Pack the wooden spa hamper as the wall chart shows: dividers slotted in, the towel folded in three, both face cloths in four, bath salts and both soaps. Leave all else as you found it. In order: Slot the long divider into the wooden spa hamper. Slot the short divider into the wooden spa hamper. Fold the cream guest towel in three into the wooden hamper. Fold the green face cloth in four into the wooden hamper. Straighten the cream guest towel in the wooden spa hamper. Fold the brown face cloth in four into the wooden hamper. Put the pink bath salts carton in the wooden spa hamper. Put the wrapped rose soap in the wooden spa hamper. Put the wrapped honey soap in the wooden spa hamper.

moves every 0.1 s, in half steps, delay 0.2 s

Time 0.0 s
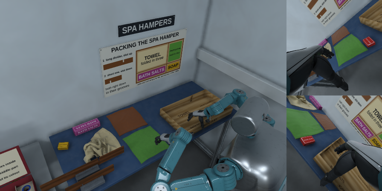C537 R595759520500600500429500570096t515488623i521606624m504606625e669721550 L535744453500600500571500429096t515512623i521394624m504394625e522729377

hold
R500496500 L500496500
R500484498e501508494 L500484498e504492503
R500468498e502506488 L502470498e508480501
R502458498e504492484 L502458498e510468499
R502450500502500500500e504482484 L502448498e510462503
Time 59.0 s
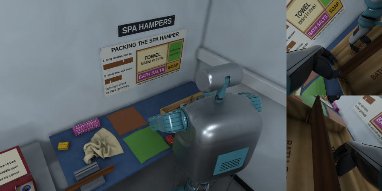C537 R595791578500600500402500520039t515519624i521573625m504574625e677718541 L576761544497599510551510415030t515476625i521431626m504431625e524733494

R504526499
R504528499t501501500i500503500
Ri500504500
Rt500502500
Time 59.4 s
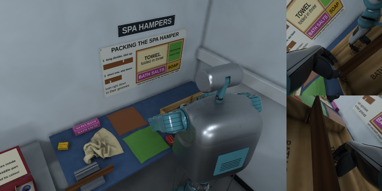C537 R595791578500600500402500520040t515518624i521572625m504574625e676718541 L576761543497599510551510415030t515476625i521431626m504431625e524733494

Ri500505501
Ri500503501
Rt500505500i500499500m500499500
Rt500509499i500496500m500498500
Rt500510499 L499508504
Rm500498500 L499518506502500498500
L499534506
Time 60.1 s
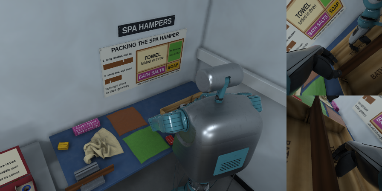C537 R595791578500600500402500520040t516518624i522572625m504573625e676718541 L576761543497599510551510415030t515476625i521431626m504431625e524734494

Rt500508499i499498500m500501500 L499550506
Rt500506500i499499500 L499560504
Rt500505500 L500566502e496514483
Rt500504500i499500500m500501500 L499562504e496510485
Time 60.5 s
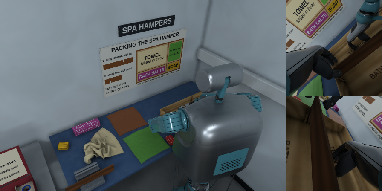C537 R595791578500600500402500520039t515518624i521572625m504572625e676718541 L576769544497599511551511415030t515476625i521431626m504431625e523737491

L499558504e500512484
Ri500501500 L500546502e500510486
Ri500500501 L500528502
Rt500506500i500499500 L500514502
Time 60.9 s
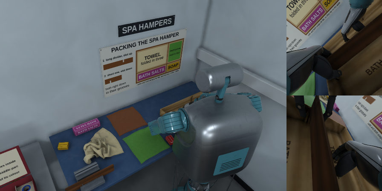C537 R594791578500600500402500520040t515518624i521572625m504573625e676718541 L576782544497599511551510415030t515476625i521431626m504431625e523739488

Rt500507499i500498500m500499500
Ri500499500
Rt500506500 Lt500496500i500503500m500503500
Lt500494500i500506500m500505500
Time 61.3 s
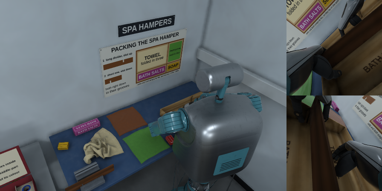C537 R594791578500600500402500520040t515518624i521572625m504572625e676718541 L577784544497599511551511415030t515476625i521431626m504431625e523739487

Rm500501500 Lt500494500m500505500
Rt500505500i500499500 Lt500495500i500506500m500506500
Rt500504500 Lt500495500i500506500m500506500
Ri499500500 Lt500495500i500506500m500506500
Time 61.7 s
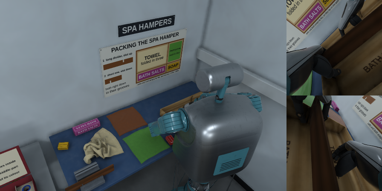C537 R595791578500600500402500520040t515518624i521572625m504573625e676718541 L576784544497599511551511415018t515469625i521437626m504437626e523739487

Lt500495500i500506500m500506500
Lt500495500i500506500m500506500
Lt500495500i500507500m500506500
Lt500495500m500505500
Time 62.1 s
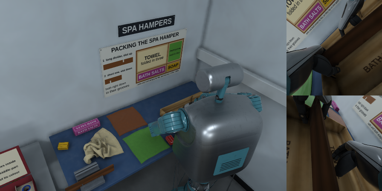C537 R595791578500600500402500520040t515518624i521572625m504573625e676718541 L576784544497599511551511415004t515463625i521444626m504444626e523739487

Rt500505499i500499500 Li500503499m500501499
L499498504t500492497i499508497m500504498
L500494502t502483493i498514494m501506497
Rt500509499i500498500m500499500 L502490500t503474488i498519491m501509496
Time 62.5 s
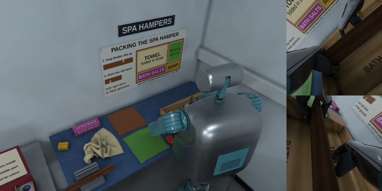C537 R594791578500600500402500520040t515517624i521572625m504573625e676718541 L576784544497599511551511415000t515459625i521449626m504449625e523739487

Rt500510499i500497500 L502484500t504472486i498519490m501507496
Rt500511499 L502478500i499519491m500506497
Rm500499500 L501474504t503474487
Rt500510499 L503468505
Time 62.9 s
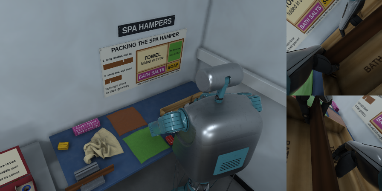C537 R594791578500600500402500520040t516517624i521572625m504572625e676718541 L576783544497599510551510415000t516457624i522450626m505453623e523739487

L503466505
Rt500507500i499498500 L503468505
R509532493t500506500m500501500 L503468505
Rt500505500i499499500
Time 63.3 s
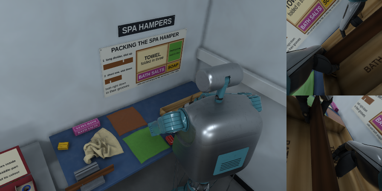C537 R594790578499600500402499520038t516519624i522571624m504571625e676718541 L576781544497599510551510415000t516457624i521448626m503452624e523739488

R509532493t500504500i500500501 L504456503
R509532493
R511534493i500501501
R511536493
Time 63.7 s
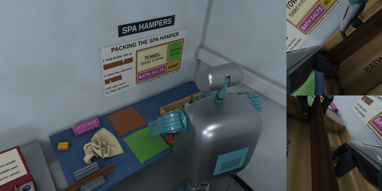C537 R594788578499600500402499520039t516517624i521570624m504572624e677717541 L576779544497599510551510415000t516458624i521448626m503451625e523738488

R511534493
R511532493
R511532493
R511530493
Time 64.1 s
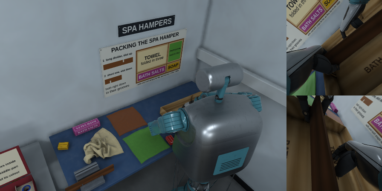C537 R594788578498600500402498520039t516518624i521571624m504572624e677717541 L576778544497599510551510415000t516458624i521448626m503452625e523738488

hold
R509532493
R509532493t500503500m500501501
L502482502
L502486502
Ri500502501 L502494502
Rt500502500 L502500502e498502498
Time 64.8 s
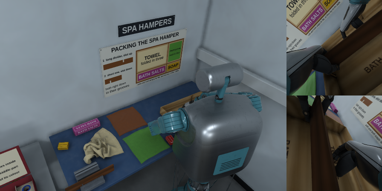C537 R594788578498600500402498520039t515518624i521571624m504573625e677717541 L576778544497599510551510415000t516458624i521448626m503452625e523738488

Rm500501500 L502506502e498502498
L502508502e498502498
Ri500502500 L502506502e500500498
R505514495t500502500i500499500m500498500 L502522502t502479491i498516493m501505497e500500500
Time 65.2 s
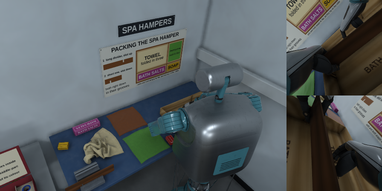C537 R595790578499600501402499520038t515520624i521572625m504574625e677718541 L576781544497599511551510415000t516458624i521449626m503452624e523739487

R503500494t501510498i500493499m500495499 Lt501493498i499506498m500502499
R501482496t502520495i500486497m500493498 L500506498t500501500i499499500m500499500
R500458500t503526492i499482495m500490497 L500492498t500503500i499498500m500497501
R500440502t502520494i499486496m500492498 L498480498500500500500t500503500i500498500m500496501
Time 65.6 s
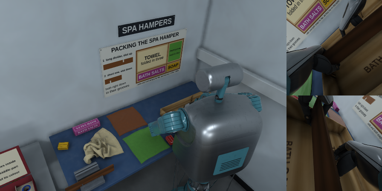C537 R595790577500600500402500520028t515526623i521568624m504570624e678718541 L577784545498599511551511415000t515458624i523449626m503454624e523739488

R500444500t499487505i500508503m500504502 L500470498t500502499i500494501m500496500
R502472500t498482507m500504503 L500480498t500503499i500491500m499492500
R500494500i501510503 Lt500508499i500487498m500491499
Lt500516500i499485499m501485500
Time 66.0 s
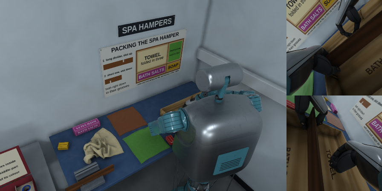C537 R595779577500600501402500520012t516537622i520561623m504566624e680714542 L577779544498599512551511415002t515465625i522447626m503448625e523738488

R500500500t500498500 L500500500i499485499m501486500
Lt500507500i500491500m501489501
Lm500494501
R500498500 L500500500
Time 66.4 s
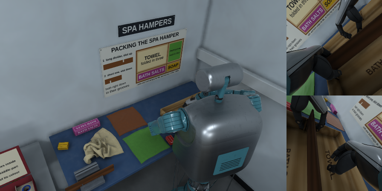C537 R595779578500600500402500520025t515527624i521567625m504567625e680714542 L577779544498599511551511415033t515479624i521429625m504432624e523738489

R500488500 L500492500
R500474500 L500482500
R500452500 L500466500
R502434502 L500454500
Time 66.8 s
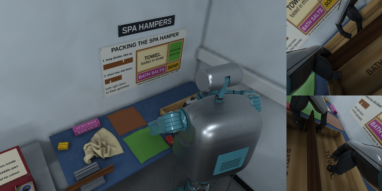C537 R595778577500600500402500520026t515527624i521567625m504567625e681712542 L577778544498599511551511415037t515479624i521427625m504428625e523738489

R511434506500506500500 L500448500
R527448508500512502500 L500448500
R554470516499522504500 L504450503500502500500e501482520
R576490523501530504500 L512454504500508500500
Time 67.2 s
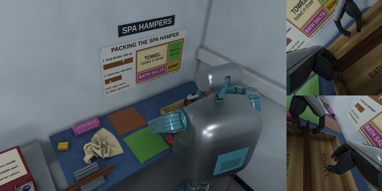C537 R597765578500600501403500523026t515527624i521567625m504567625e686707542 L577768544498599511551511415037t515479624i521427625m504428625e523736491

R589504525501536504500 L531468510498524502500
R593506527501538506500 L550484517496540501500
R593508527501540506500 L566496521494552501500
R593508527501540504500 L575502525494560501500
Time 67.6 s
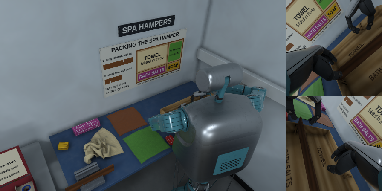C537 R613763583497600502410496544026t515527624i521567625m504567625e699704534 L581760546499599511540510409037t515479624i521427625m504428625e524732496

R593508527501538504500 L579504525495562503500e512470526
R593508527501538506500 L581504526496562501500e511456536
R591508527501538506500 L581504526494564501500e510438546
R585508526499536504500 L579504527494564501500e516436545
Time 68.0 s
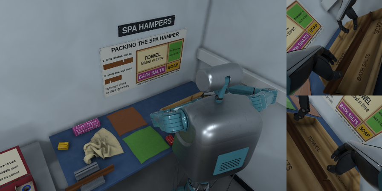C537 R633764588493600504427492568026t515527624i521567625m504567625e709699525 L597760550500600507498507400037t515479624i521427625m504428625e528725502

R566504519500528502500 L577504527494562501500e530450532
R545504512502518502500 L573504524494558499500e539466522
R521502507502510502500 L558502518496546499500
L538502514498530500500
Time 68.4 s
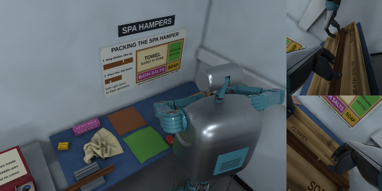C537 R648766593492599506444491582026t515527624i521567625m504567625e713696521 L612761555499600502459502409037t515479624i521427625m504428625e532716509

L519502507498516498500
hold
hold
hold
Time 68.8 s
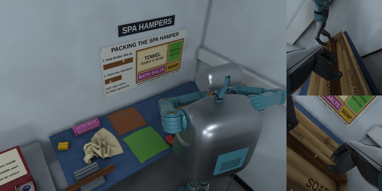C537 R651766594491599507448489585026t515527624i521567625m504567625e714696520 L621762558500600500438500422037t515479624i521427625m504428625e538712510

R500510500 L500514500
R500524500 L500528500
R500540498 L500546500
R502550498 L500558500
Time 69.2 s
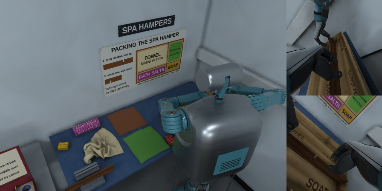C537 R651767593491599507448489585026t515527624i521567625m504567625e714697520 L621764558500600500438500422037t515479624i521427625m504428625e539714510

R502556500 L500564500
R500556500 L500564500
R498556500 L500564500
R500552500e484522510 L500562500
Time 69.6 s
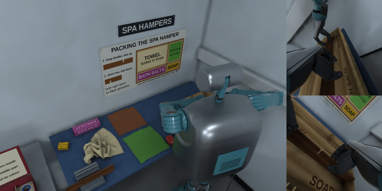C537 R651778593491599507448490585026t515527624i521567625m504567625e711702521 L621776558500600500438500422037t515479624i521427625m504428625e541720507

R502542500 L498552500
R500530500 L500540500e515522482
R500520498 L500526500e514518486
R500510500t500503500i500498500m500497500 L500518500
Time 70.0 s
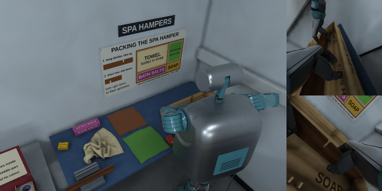C537 R651788593491599507448489585026t515527624i521567625m504567625e709706523 L621788558500600500438500422037t515479624i521427625m504428625e544724503

Rt500505500i500496500m500495500 L500514500
R500502500m500495500 L500514500
Rt500504500i500496500m500495500 L498518500t500499500
Rt500504500i500496500m500495500 L496520499t501497500i500501500m500501500
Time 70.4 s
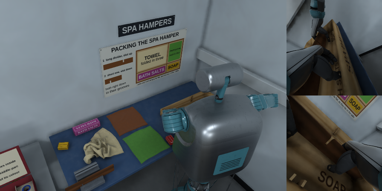C537 R651790593491599507448489585019t515530624i521565625m504564625e708707523 L621791558501600500438500422037t515480624i521428625m504428625e546726502

Rt500504500i500496500m500495500 L496520499t501492500i500503500m500502500
Rt500504500i500496500m500495500 Lt501487498i500506499m500503499
Rt500504500i500496500m500495500
Rt500504500i500496500m500495500 Lt502488498
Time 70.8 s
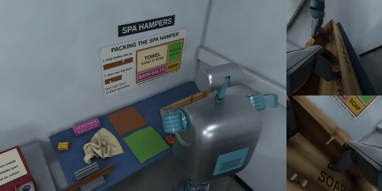C537 R651790593491599507448489585009t515534624i521560625m504557625e708707523 L622791558501600500438500422036t514480624i521429625m504430625e546725502

Rt500504500i500495500m500495500 Lt502492499i499500500m500499500
Rt500504500i500495500 Lt502494500i500498501m500498501
Rt499504500i500495500 Lt502496500i500497501
R503502505t500504499i500497499m500498499 Lt502497500
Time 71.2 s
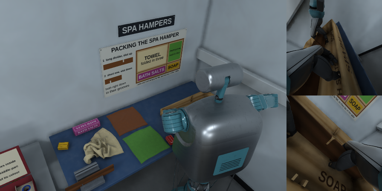C537 R651790593491599507448489585000t516539624i521555625m504551626e708707523 L621791557500600499437499422031t514478624i521433624m504431624e546725502

Rt501512495i499492496m501495497 Li500496501m500498501
R502502502t502521490i499487493m501492495 Lt501498500
Rt503525487i498483492m501490495 Li500496501
hold
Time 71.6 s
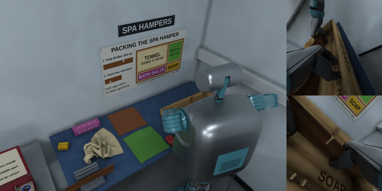C537 R651790593491599507448490585000t515543623i521551625m504549625e708707523 L622791558500600499437499422033t514479624i521433624m504430624e546725502

Rt503522489i497485493m500492496
L496522499i500496501
L496524499t501498501
L496526499
